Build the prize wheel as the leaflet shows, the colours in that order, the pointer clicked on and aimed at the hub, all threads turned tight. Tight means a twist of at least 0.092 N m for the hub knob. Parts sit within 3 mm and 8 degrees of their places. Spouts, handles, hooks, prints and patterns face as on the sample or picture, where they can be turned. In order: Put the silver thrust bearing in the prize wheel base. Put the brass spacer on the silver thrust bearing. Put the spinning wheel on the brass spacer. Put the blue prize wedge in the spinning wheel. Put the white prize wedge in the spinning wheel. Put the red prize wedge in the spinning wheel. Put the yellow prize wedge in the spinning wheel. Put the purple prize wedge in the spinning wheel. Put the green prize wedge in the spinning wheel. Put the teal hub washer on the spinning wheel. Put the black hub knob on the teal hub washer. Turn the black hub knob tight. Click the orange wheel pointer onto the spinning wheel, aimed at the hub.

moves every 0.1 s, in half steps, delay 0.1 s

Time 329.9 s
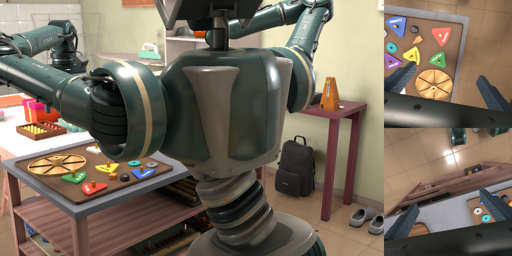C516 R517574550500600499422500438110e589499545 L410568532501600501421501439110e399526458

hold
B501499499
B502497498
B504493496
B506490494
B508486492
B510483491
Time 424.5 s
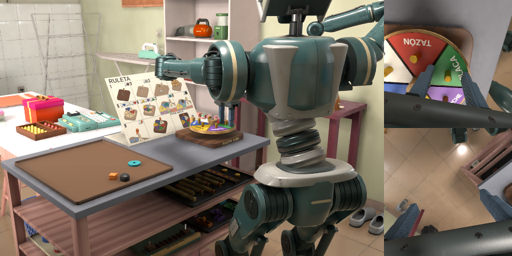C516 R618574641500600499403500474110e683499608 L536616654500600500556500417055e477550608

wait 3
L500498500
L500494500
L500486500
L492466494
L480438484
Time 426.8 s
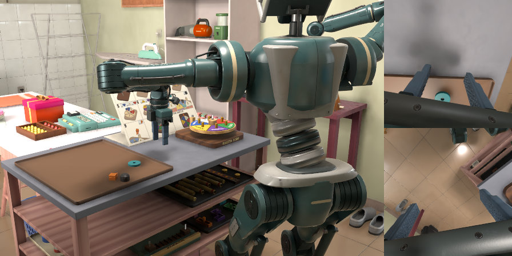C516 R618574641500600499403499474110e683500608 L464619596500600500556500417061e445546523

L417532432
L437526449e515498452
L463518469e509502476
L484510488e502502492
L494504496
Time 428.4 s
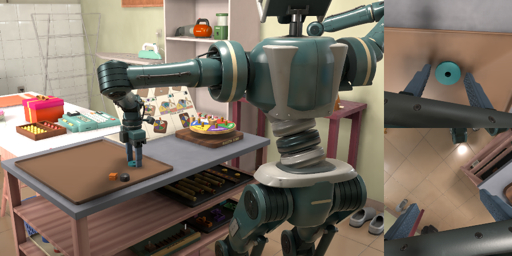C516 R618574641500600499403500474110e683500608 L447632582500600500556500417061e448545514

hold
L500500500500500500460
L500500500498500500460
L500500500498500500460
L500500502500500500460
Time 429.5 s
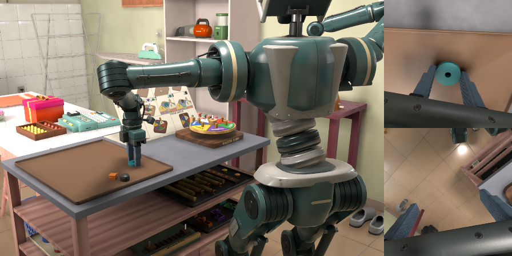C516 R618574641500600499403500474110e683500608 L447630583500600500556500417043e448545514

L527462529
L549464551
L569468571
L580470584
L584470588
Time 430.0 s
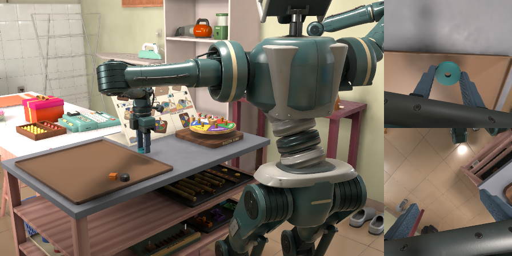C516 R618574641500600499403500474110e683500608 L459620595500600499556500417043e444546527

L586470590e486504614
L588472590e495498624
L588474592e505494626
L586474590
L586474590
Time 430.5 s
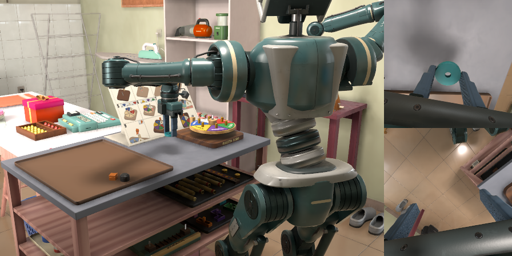C516 R618574641500600499403500474110e682499608 L483613619500600499556499417043e444546560

L586476588
L586476592502500500500
L586476592e558490609
L586478590e568488601
L582482584e570490590
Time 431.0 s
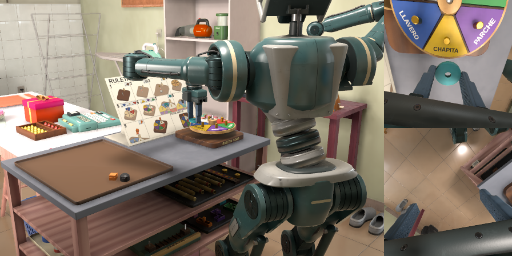C516 R618574641500600499403500474110e682499608 L504607641500600499556499417043e455545585

L572488576
L553492555
L531496533
L514498514
hold
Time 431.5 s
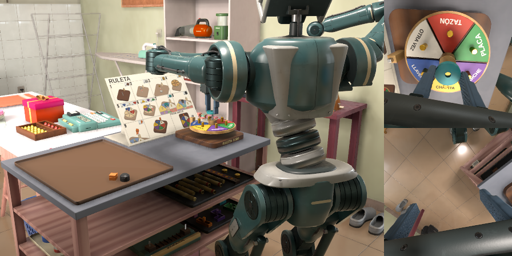C516 R618574641500600499403500474110e683500608 L521603658500600499556499417043e470544602

hold
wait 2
L498502500
L498506500
L500510500
L500512500
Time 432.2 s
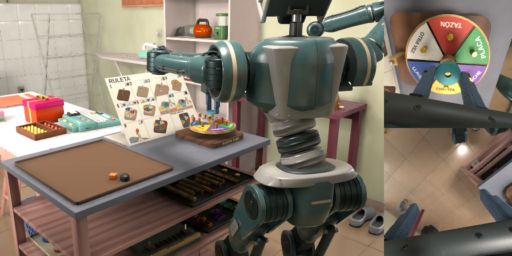C516 R618574641500600499403500474110e683500608 L522604658500600500556500417043e470544603

L500512500
L500514500
L500516500
L500518500
L500516500
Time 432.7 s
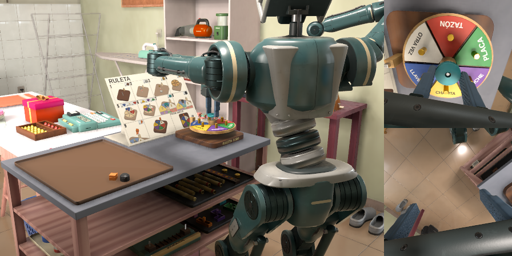C516 R618574641500600499403500474110e683500608 L522608658500600500556500417043e471546603

L500512500502500500500
L500510500
L500508500
hold
hold
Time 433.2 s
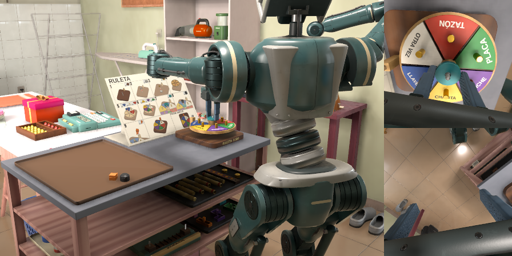C516 R618574641500600499403500474110e683500608 L521611658500600500556500417043e471547603

hold
L500500500500500500511
hold
hold
hold
hold
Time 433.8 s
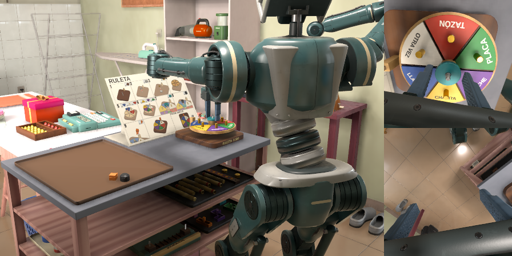C516 R618574641500600499403500474110e683500608 L522611658500600500556500417054e471547603

hold
L500496500
L500490500
L496484494500498500500
L488480482500492500500
L473482461500482500500
L455490437500472500500
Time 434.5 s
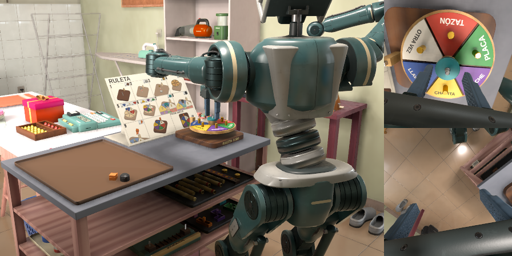C516 R618574641500600499403500474110e683500608 L520607656500600501559500420054e467545599

L440498415500464500500
L432506401498458500500
L430510399498456500500
L430514399498456500500
L428516396498456500500
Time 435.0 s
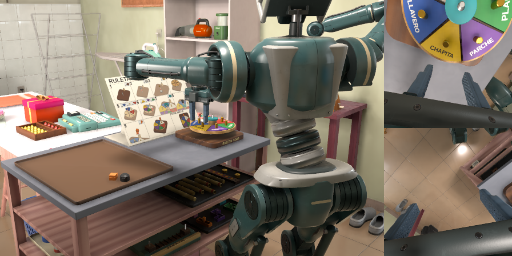C516 R618574641500600499403499474110e683500608 L503608632500600501584500446054e449546574

L428518396498454500500
L430518399500454500500
L430518399500456500500
L428518396498456500500
L430520399498456500500
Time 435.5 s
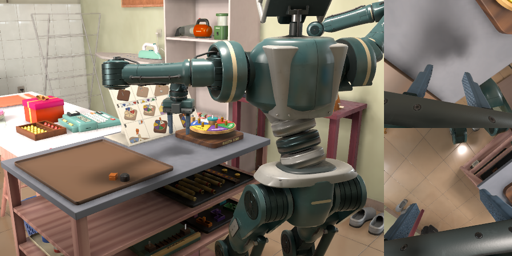C516 R618574641500600499403499474110e683500608 L485612607500600501598500481054e442547545

L430520399498456500500
L428518398498456500500
Re500498500 L428518398498456502500e553490371
L428520396500456502500e563492381
L430518399500456500500e568492395
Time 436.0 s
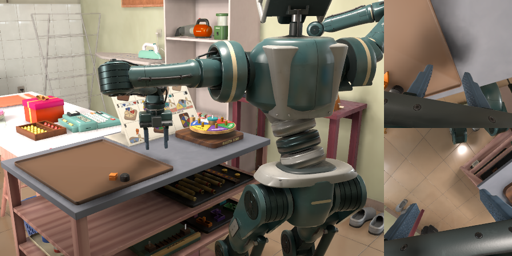C516 R618574641500600499403499474110e683499608 L464618577500600500597500526054e454544502

L428518398498456500500
L432518405498458500500
L440516415500462502500
L457512437500472502500e537494467
L475510461500484500500e520500482
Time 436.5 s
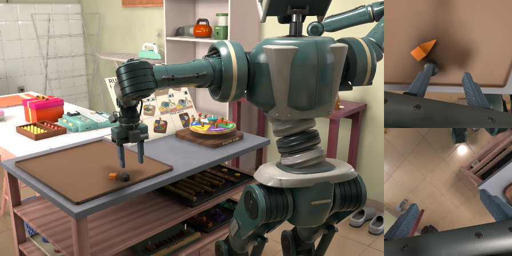C516 R618574641500600499403500474110e683500608 L446623552500600500580500560054e469540484

L488506486500494500500e508504492
hold
L500500498
hold
L500500500
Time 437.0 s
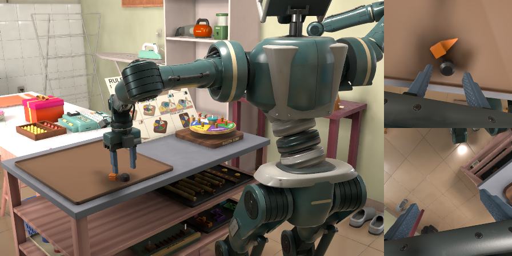C516 R618574641500600499403500474110e683500608 L444624549500600500577500564054e470541483

L500506500500500500493
L500516500
L500526500
L500530500
L500526498
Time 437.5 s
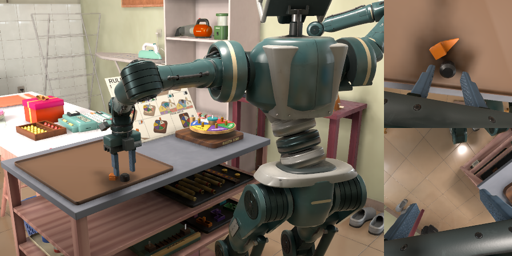C516 R618574641500600499403500474110e683500608 L444628549500600500577500564047e468541485

L500518498
L500510500
hold
hold
hold
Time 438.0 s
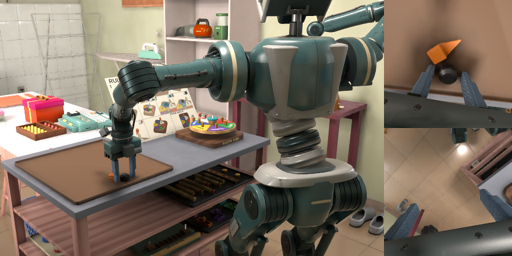C516 R618574641500600499403500474110e683500608 L444631548500600500577500564047e467542486

L500500500498500500460
L500500500498500500460
L500500500500500500460
L500500500500500500465
hold
hold
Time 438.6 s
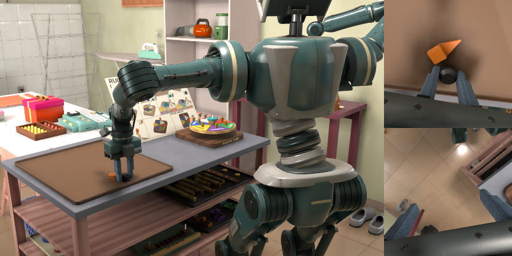C516 R618574641500600499403500474110e683500608 L444631548500600500577500564030e467542486

L500496500
L500488500
L502474504500498500500e510504490
L508462510500496500500
L521458528500490500500
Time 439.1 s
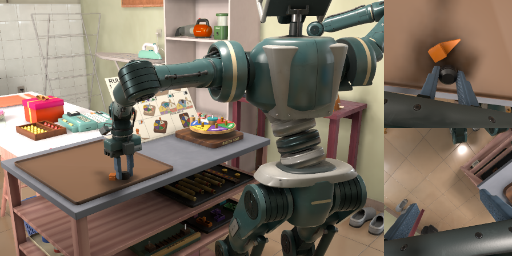C516 R618575641500600499403500474110e683500608 L444627549500600500576500565030e469542484

L537462555500482500500
L554470579500474500500
L566474595500470500500
L572476604500468500500e430518581
L576478606502466500500e432518601
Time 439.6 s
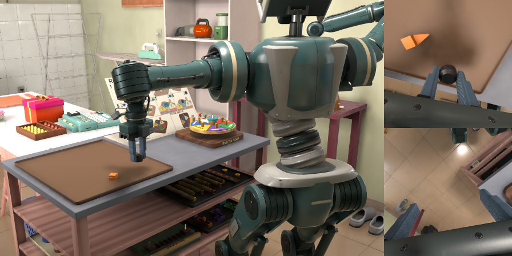C516 R618574641500600499403500474110e683500608 L455619565500600499564501577030e460543493

L576480606502464500500e435514619
L574480606500464500500
L572482606500464500500
L574482606500464500500
L574482606500464500500
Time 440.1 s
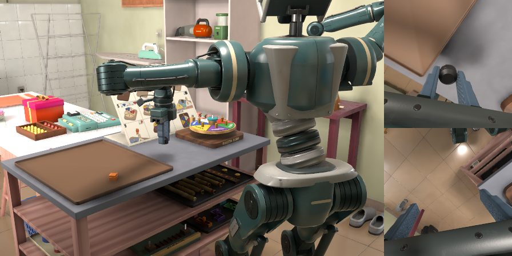C516 R618574641500600499403500474110e683500608 L476613593500600499536501593030e444546526

L576480608502466500500
Re500500500 L576482606502466500500e517488644
L574482606502466500500
L574482606502464500500
L576484606502464500500
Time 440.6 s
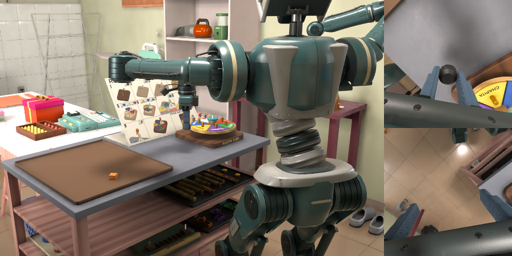C516 R618574641500600499403500474110e682499608 L496608622499600499505501600030e446544566

L574484606500466500500
L574484606500466500500
L570484599502468500500e574488590
Re498498498 L562486589502472500500
L545486567502480500500
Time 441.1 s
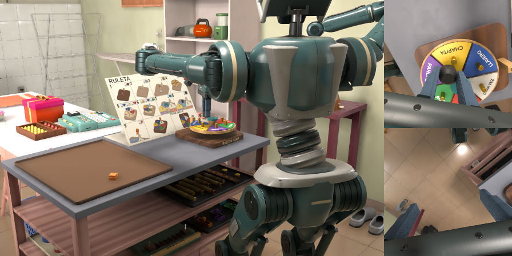C516 R618575641500600500403500474110e682500607 L518603652500600499470501596030e468542600

L527490539502488500500
L510496516502494500500
L502496506
hold
hold
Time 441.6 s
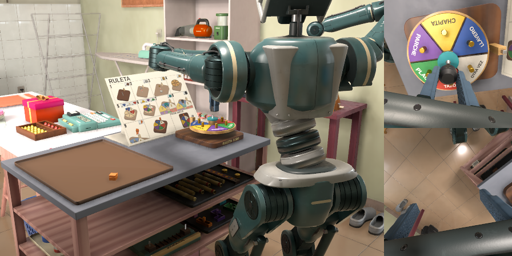C516 R618574641500600499403500474110e682499608 L523601659500600500462500593030e472541604

hold
hold
hold
L498502500
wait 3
L496502498500494500500
L494506496500486498500
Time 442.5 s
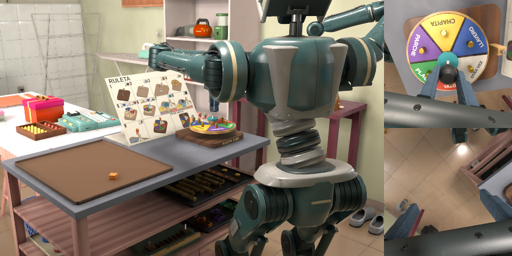C516 R618574641500600499403500474110e682499608 L523601659500600500463500593030e472541604

L492514496500482498500
L492516496500484498500
L494514496500490500500
L498512498
L500510500500498500500
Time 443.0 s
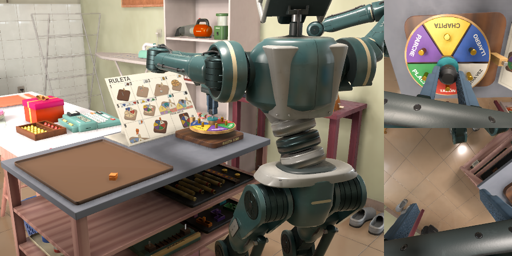C516 R618574641500600499403500474110e682499608 L521605658501600500451501587030e470543603

L500510500
L500512500
L498514500
L498506500
hold
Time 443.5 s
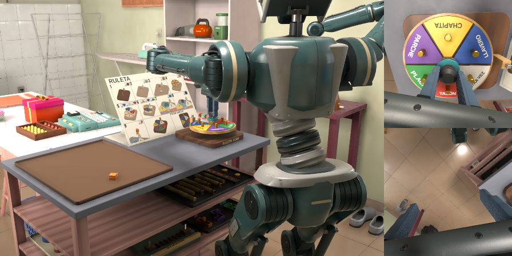C516 R618574640500600500403500474110e682499608 L521607658501600500450501587030e470544603

hold
L498506500500546500500
L498506500500592500500
L498506500500612500500
L498506500500612500500
L498506500500614500500
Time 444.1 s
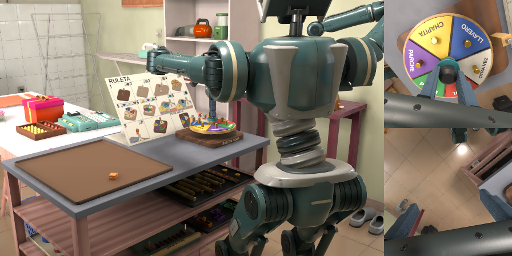C516 R618574640500600499403500474110e682499608 L521607658501600500511500599030e470544603

L498506500500614500500
L496506500500614500500
L496506500500612500500
L496506500500612500500
L496506500500614500500
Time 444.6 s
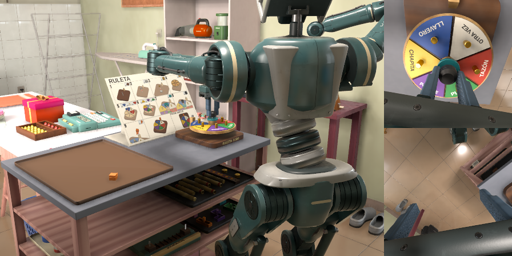C516 R618574640500600499403500474110e682499608 L521607658500600500587500550030e470545603

L496506500500614498500
L496506500500612500500
L496506500500612500500
L496506500498614500500e500498500
L496506500498614500500
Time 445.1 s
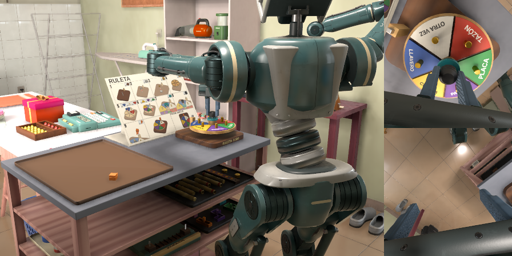C516 R618574640500600499403500474110e682499608 L521607658500600500587500451030e470546603

L496506502500614500500
L496506502500612500500
L496506502498614500500
L496506502498614500500
L496506502500614500500
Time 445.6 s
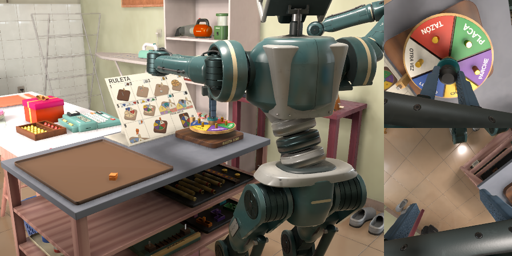C516 R618574640500600499403500474110e682499608 L521607658500600501492501400030e470546603

L496506502500614500500
L496506502500612500500
L496506502500612500500
L498506502500614500500e502494504
L498506502500614500500
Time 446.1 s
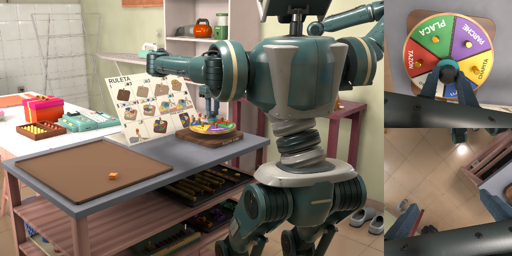C516 R618574640500600499403500474110e682499608 L521607658501600501410501457030e470545603

L498506502500614500500
L498506502500614500500
L498506502500604500500
L498506502500566500500
L498506502500526500500
